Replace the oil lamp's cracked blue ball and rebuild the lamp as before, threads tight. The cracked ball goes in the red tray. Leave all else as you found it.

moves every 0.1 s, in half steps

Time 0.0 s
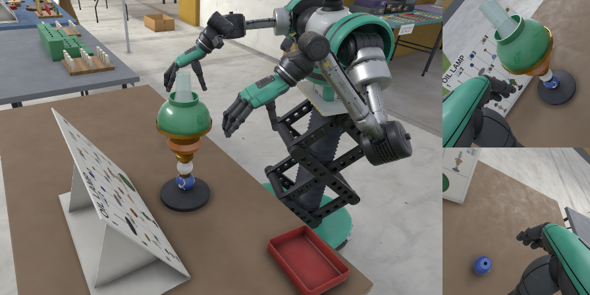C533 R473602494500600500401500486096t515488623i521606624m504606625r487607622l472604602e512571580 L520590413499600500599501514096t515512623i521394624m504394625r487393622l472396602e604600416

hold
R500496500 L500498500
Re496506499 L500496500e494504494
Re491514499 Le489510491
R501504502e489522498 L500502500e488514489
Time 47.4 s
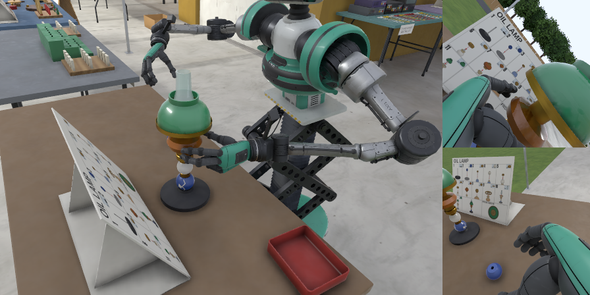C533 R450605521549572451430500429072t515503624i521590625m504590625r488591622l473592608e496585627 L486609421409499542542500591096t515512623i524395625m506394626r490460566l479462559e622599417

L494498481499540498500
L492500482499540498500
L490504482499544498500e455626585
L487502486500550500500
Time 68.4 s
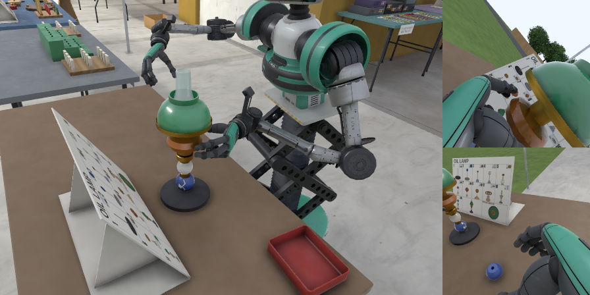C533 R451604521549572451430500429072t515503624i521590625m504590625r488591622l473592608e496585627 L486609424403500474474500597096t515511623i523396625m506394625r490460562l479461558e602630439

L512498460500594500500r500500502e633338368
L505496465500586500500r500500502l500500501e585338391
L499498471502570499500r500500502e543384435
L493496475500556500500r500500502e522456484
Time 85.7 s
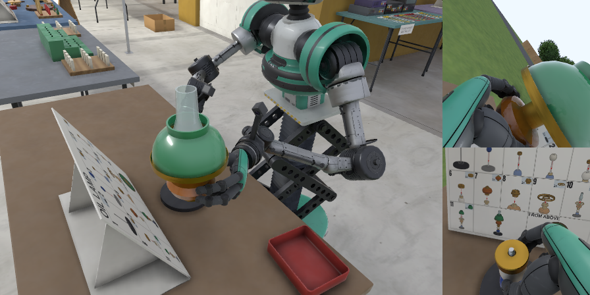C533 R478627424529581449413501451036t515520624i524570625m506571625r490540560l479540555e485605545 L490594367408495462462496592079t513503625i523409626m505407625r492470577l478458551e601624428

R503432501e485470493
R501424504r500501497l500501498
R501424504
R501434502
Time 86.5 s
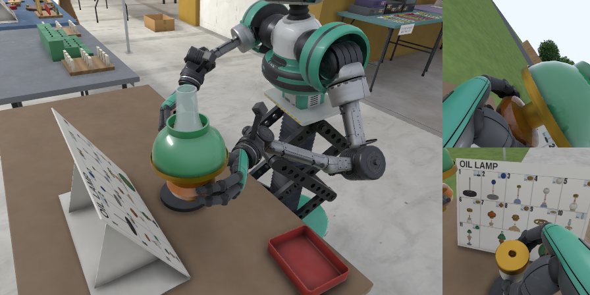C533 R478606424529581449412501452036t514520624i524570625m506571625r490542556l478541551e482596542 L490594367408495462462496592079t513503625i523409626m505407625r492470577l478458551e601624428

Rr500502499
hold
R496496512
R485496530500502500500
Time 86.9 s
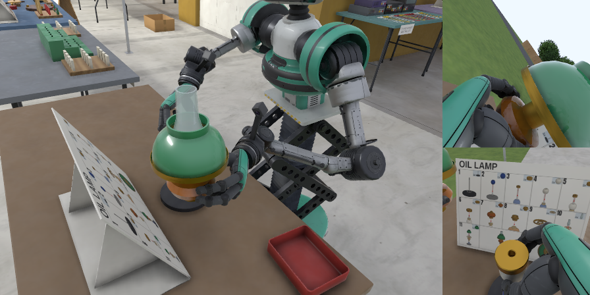C533 R477606425529581449413501452036t515520624i524570625m506571625r490543556l478541551e482596543 L490594367408495462462496592079t513503625i523409626m505407625r492470577l478458551e601624428

R467500553500504500500e483506548
R453506573500506500500e479510568
R444522585500506500500e483518580
R446548584502504499500e493526585
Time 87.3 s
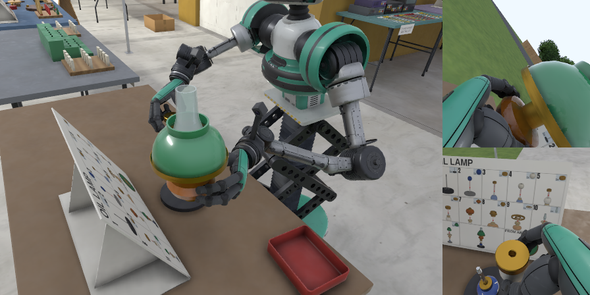C533 R467610440527581448410501455036t515520624i524570625m506571625r490543556l478541551e478599555 L490594367408495462462496592079t513503625i523409626m505407625r492470577l478458551e601625428

R451572578502504499500e502532582
R456586570502504499500e511534575
R462590562502504499500e516532564
R467586551t504522495e516526554
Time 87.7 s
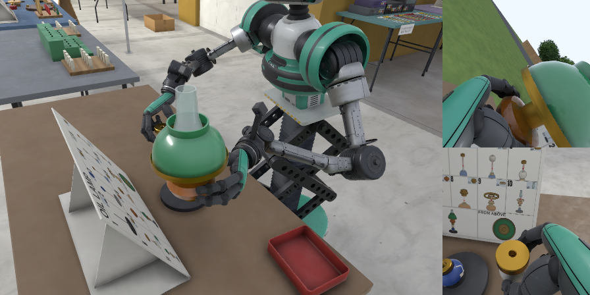C533 R459625452526582448409501458036t515520624i524570625m506571625r490543556l478541551e480606571 L490594367408495462462496592079t513503625i523409626m505407625r492470577l478458551e601624428

R474578543500502500500e516522541
R483566531500502500500e514518529
R491554518e512516517
R496552508e513516506
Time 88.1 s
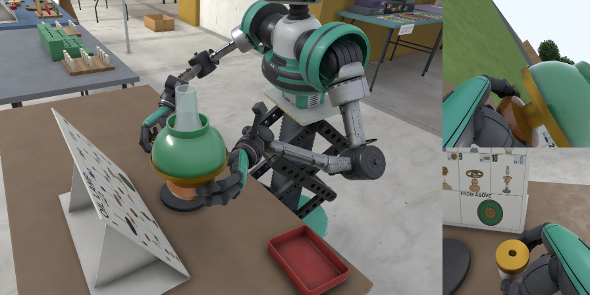C533 R455641458525582448409502458036t516520624i524570625m506571625r490543556l478541551e483610577 L490594367408495462462496592079t513503625i523409626m505407625r492470577l478458551e601624428

R499546504e511514501
R501532502e508510499
R501522502e506508500
R503516501e504506499
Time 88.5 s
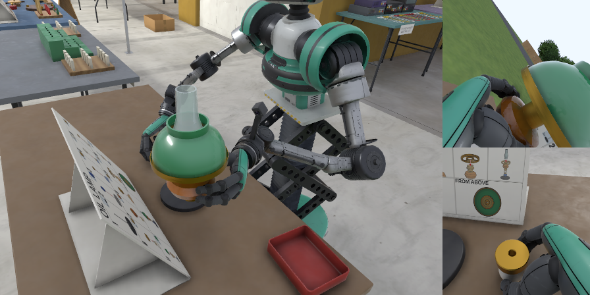C533 R455649459525582448409502458036t516520624i524570625m506571625r490543556l478541551e485612577 L490594367408495462462496592079t513503625i523409626m505407625r492470577l478458551e601624428

R501510502
hold
hold
R501500502t501517497i499492499m500492498
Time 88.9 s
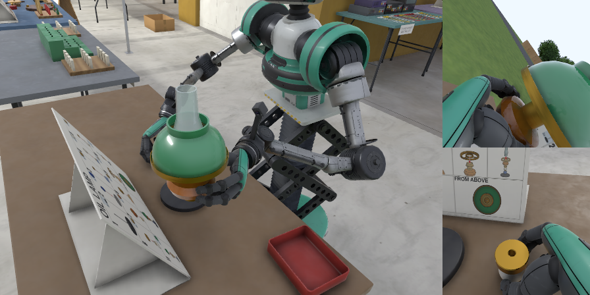C533 R454650459525582448409502458036t516520624i524570625m506571625r490543556l478541551e485613577 L490594367408495462462496592079t513503625i523409626m505407625r492470577l478458551e601624428

Rt500506499i500497499m500497499
Rt500499500i500501500m500501500
Rt500499500i500502500
Rt500499500i500502500m500502500
R501496504t500498500i500502500m500502500
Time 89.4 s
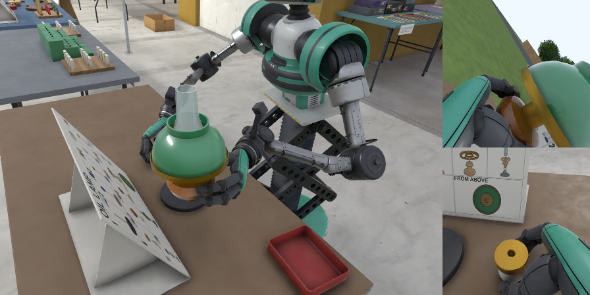C533 R454650459525582448409502459040t516518625i524572625m506572625r490543556l478541551e485613577 L490594367408495462462496592079t513503625i523409626m505407625r492470577l478458551e601624428

R496480514t500495500i500506500m500507500r500499501l500499501
R489460525t499490500i500511500m500511500r500499502l501498503
R484444535t499486500i500516500m500515500r500498506l501498505
R484440539t499484500i500518500m500517500r500499504
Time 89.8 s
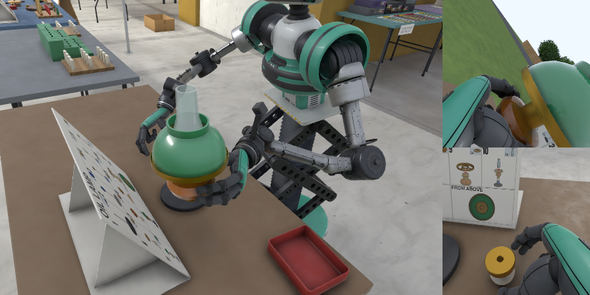C533 R452642464525582448409502459065t515506625i524586625m506586625r490542560l479539555e484610581 L490594367408495462462496592079t513503625i523409626m505407625r492470577l478458551e601624428

R484444535500500500500t500483499i499518500m500518500r500498506
R488456527t500484498i499517499m500518500r500499505l500500502
R495474516
Rl500500502
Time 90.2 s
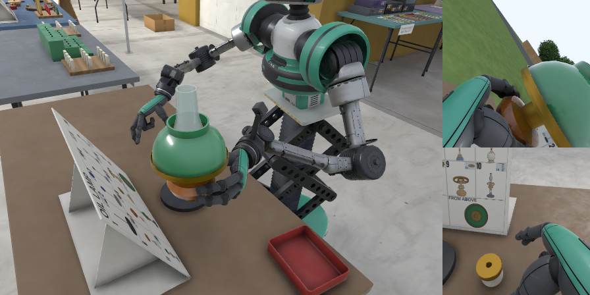C533 R450634469525582448409501459096t515489623i523606624m506606626r490540565l479539557e482607586 L490594367408495462462496592079t513503625i523409626m505407625r492470577l478458551e601624428

Rr500500501l500500502
hold
hold
Ri499500500m499493500
Ri496500500m498470495
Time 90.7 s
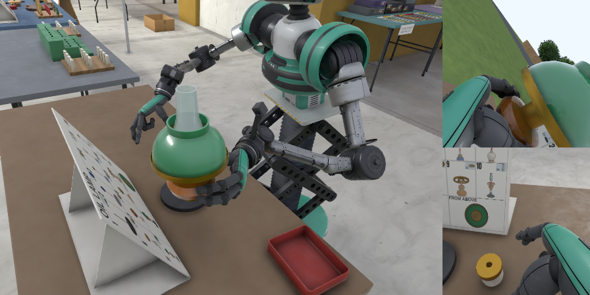C533 R450634468525582448409502459096t515488623i523606624m506603626r490540566l478539559e482607586 L490594367408495462462496592079t513503625i523409626m505407625r492470577l478458551e601624428

Ri494500500m499446475
Ri493500499m500447458
Ri495500500m501468456
hold
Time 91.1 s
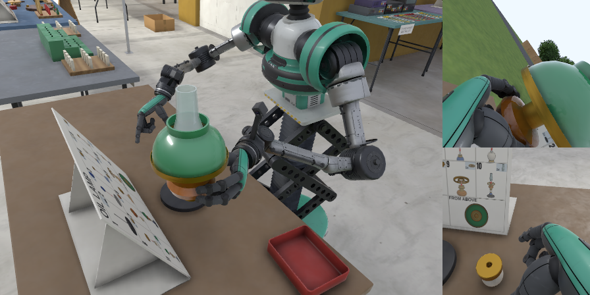C533 R450634468525582448409502459073t515488623i516606623m506545581r490540566l478539559e482607586 L490594367408495462462496592079t513503625i523409626m505407625r492470577l478458551e601624428

Rm501498489
Rm500499496
hold
hold
R511492483t500505501i500495501
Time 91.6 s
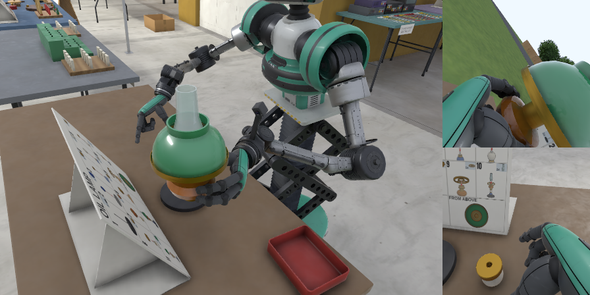C533 R450634468525582448409502459072t515488623i515606624m506543574r490540566l478539559e482607586 L490594367408495462462496592079t513503625i523409626m505407625r492470577l478458551e601624428

R525486462500498500500t500512502i500487502e492498469
R542478437498496501500t500517501i500483501e490498446
R551470421499494503500t500514501i500486501
R562466409498494501500t500511500i500495500
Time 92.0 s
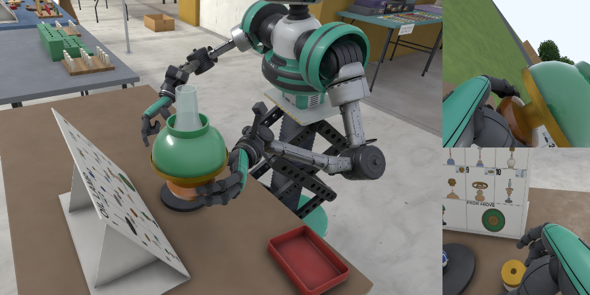C533 R457631457526581448410501456048t515504625i515589625m506543574r490540566l478539559e481607576 L490594367408495462462496592079t513503625i523409626m505407625r492470577l478458551e601624428

R563466405498494501500t500505500i500495500
R562468409498494501500t500504500
R556468417498494501500t500510500i500489500m500500498r500500498l501500499e504486420
R543476439498496501500t500501500i500498500m500501500r500500501l501500501
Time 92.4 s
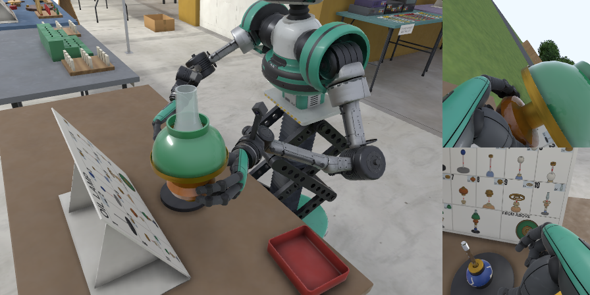C533 R470624438528581449412501452038t515510625i515583625m506543574r490540565l479539559e481606558 L490594367408495462462496592079t513503625i523409626m505407625r492470577l478458551e601624428

R528482459t500508500i500491500m500500499r500500499l501500500
R514492480t500496500i500504500m500500501r500500501l500500501
hold
R501498502500498500500
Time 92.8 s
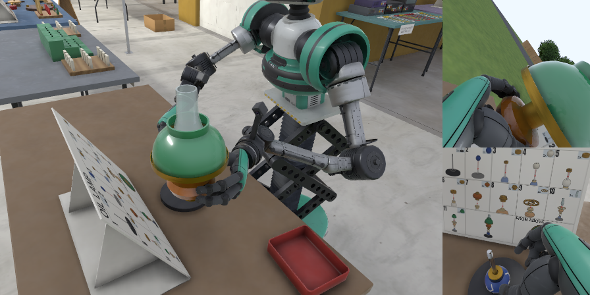C533 R473622432529581449412500452036t515512625i515582625m506543574r490540566l479539559e482605553 L490594367408495462462496592079t513503625i523409626m505407625r492470577l478458551e601624428

hold
R501498502
R502502499t500503500i500497500
R507518489t500505500i500495500
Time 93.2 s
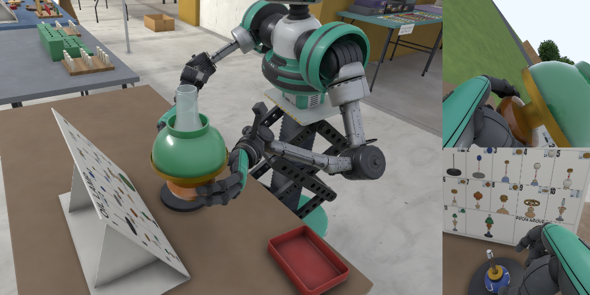C533 R473622432529581449413500451038t515510625i515583625m506543574r490540566l479539559e482605553 L490594367408495462462496592079t513503625i523409626m505407625r492470577l478458551e601624428

R514534478
R517540475t500504500i500495500
R515538476t500503500i500495500
R514536478t500503500i500495500
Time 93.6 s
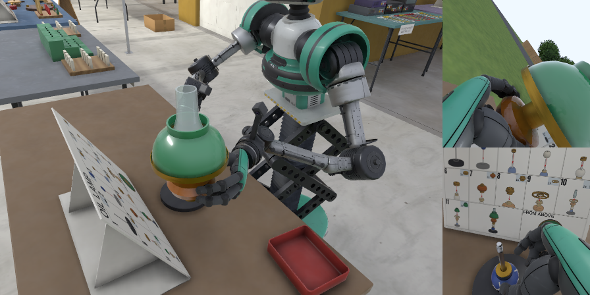C533 R476629428529581449413501451031t515515625i515578625m506543574r490540566l479539559e485607549 L490594367408495462462496592079t513503625i523409626m505407625r492470577l478458551e601624428

R513530481t500504500i500495500
R507518489t500504500i500495500
Rt500505500i500495500
Rt500505500i500495500
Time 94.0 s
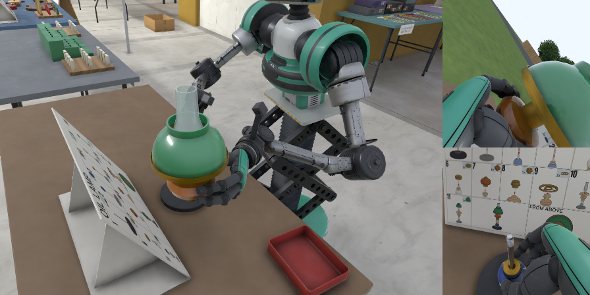C533 R478635424529581449413500451023t515520625i515571626m506543574r490540566l479539559e487608546 L490594367408495462462496592079t513503625i523409626m505407625r492470577l478458551e601624428

Rt500505500i500495500
Rt500505500i500495500
Rt500506500i500495500
Rt500506500i500494500
